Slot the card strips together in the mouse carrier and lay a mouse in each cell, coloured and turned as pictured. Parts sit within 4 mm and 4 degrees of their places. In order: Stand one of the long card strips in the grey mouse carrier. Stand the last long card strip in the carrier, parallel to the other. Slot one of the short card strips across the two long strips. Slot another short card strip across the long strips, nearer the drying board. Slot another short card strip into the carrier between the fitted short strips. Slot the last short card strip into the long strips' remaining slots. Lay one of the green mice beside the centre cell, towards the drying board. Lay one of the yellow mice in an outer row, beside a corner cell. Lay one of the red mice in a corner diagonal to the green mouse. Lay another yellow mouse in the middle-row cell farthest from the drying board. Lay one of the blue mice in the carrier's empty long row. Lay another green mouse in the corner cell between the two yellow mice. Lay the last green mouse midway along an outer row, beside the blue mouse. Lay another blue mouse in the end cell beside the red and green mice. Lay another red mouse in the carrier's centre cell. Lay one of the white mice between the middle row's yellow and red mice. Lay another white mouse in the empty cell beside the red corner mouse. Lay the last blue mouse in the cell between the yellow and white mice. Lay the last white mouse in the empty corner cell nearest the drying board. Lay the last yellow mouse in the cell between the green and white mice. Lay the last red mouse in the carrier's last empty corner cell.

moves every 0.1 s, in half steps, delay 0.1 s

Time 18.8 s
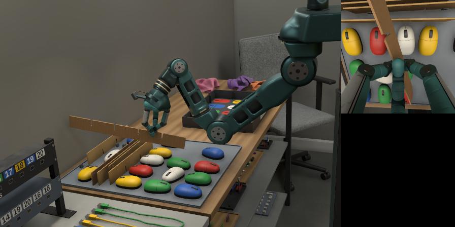C519 R477640619484599500583513554007t500491652i507504651m517490634e536640615

hold
hold
hold
R520496563498518501500
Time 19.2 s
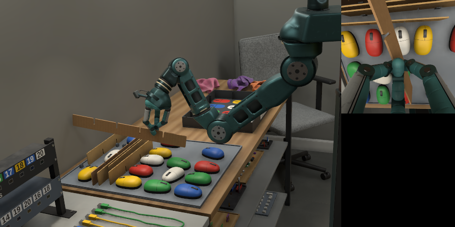C519 R478640620485599500584513552007t500491652i507504651m517490635e536640616

R543494625496534501500
R556494648494540500500i477486482m495501504
R562494646495538497500i477486482m495501504
R568494640497536497500i477485483m496501504
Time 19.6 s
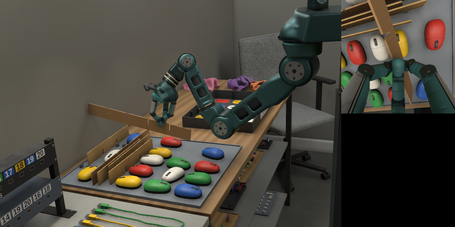C519 R485639641485599500593514534007t500492651i507504651m517490635e541639627

R573492636497536497500i476485482m496501504
R578492632496538495500i477485482m495501504
R584492629498538492500i477485482m495500504
R591492624498538492500i477485482m495500504
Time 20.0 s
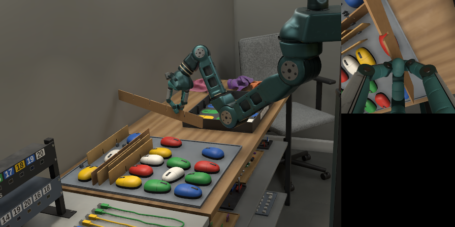C519 R501638671488599500599512506007t500492651i507504652m517490635e552636643

R598494620498538492500i477485482m495500504
R602496614498540492500i477485482m495500504
R607498610498544492500i477485482m495500504
R612502605498548492500i477485482m495500504
